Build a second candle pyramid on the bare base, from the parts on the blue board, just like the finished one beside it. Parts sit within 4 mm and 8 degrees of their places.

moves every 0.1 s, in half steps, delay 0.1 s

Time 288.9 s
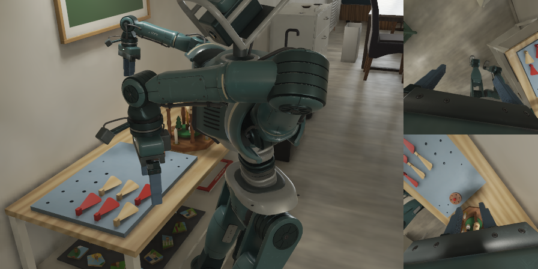C526 R421628659490599494442499581038e498597647 L472620430500600500470500595110e536551397

B518519520
B511512512
hold
hold
hold
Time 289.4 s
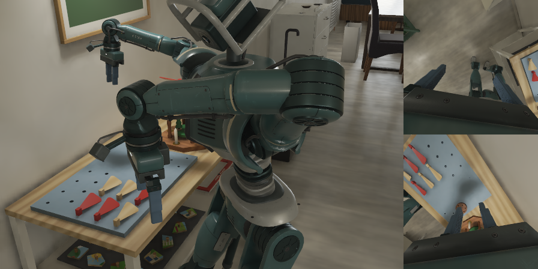C526 R410628645490599493438499578038e485597633 L473620418500600500465500594110e539551386

hold
hold
hold
hold
R504504499500502500500
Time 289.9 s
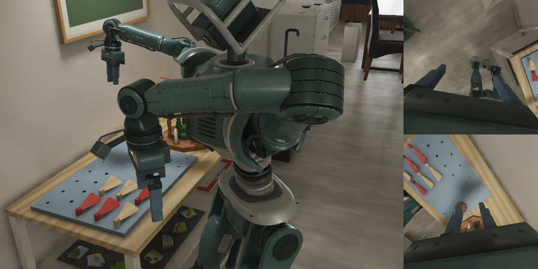C526 R410628645490599493438499578038e485597634 L473620418500600500465500594110e539551386

R520518497502508498500
R542538497501518496500
R566558496503528494500
R580572494503534494500
R584582491503536494500e588512495
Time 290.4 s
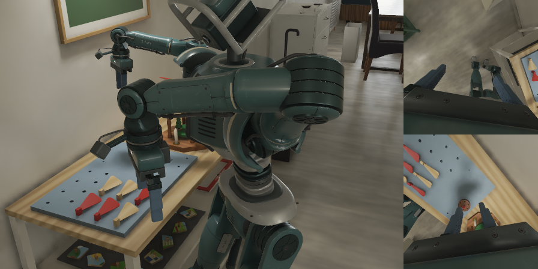C526 R420638645493600497451499587038e495598635 L473620418500600500465500594110e539551386

R582586492501534494500e579516490 Le500500500
R574592493501530494500e567518487
R564598494501526494500e555512487
R554606495501524494500e535510491
R544606494499520496500e523512493
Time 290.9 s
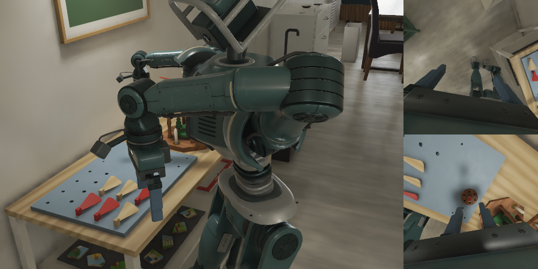C526 R440663643498600500477500597038e514601632 L473620418500600499465500594110e539550386

R534610496499514496500e506518497
R522610499500508498500e496522499
R512596500
R504570499500502500500
R502538500
